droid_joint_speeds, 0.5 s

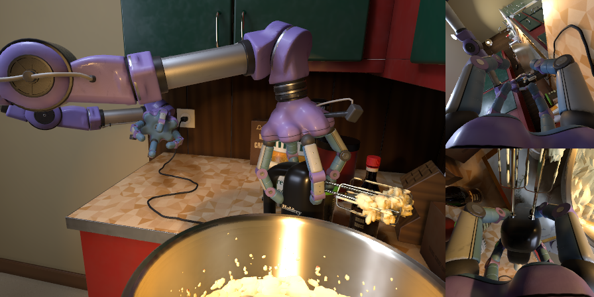R joints 83 15 18 30 -108 -135, 833 -494 187, 17 -16 -97, -89 40 -22, 78, tips 0 -41 176, 43 -1 177, -2 56 179, -49 1 179. L joints 59 0 32 139 -146 -17, 678 19 179, -36 -92 -17, -23 26 -94, 66, tips 0 43 179, 43 0 179, 0 -43 179, -42 0 179. Camera 417 -916 433, 45 85 -28, 88 -47 1

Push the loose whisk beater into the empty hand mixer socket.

[-0.02, 0.00, 0.02, 0.01, 0.00, 0.00, 0.68, 0.000, 0.000, 0.000, 0.000, 0.000, 0.000, 0.000, 0.000, 0.000, -0.002, 0.001, 0.002, 0.00, 0.00, 0.00, 0.00, 0.00, 0.00, 0.67, 0.000, 0.000, 0.000, 0.000, 0.000, 0.000, 0.000, 0.000, 0.000, 0.000, 0.000, 0.000]
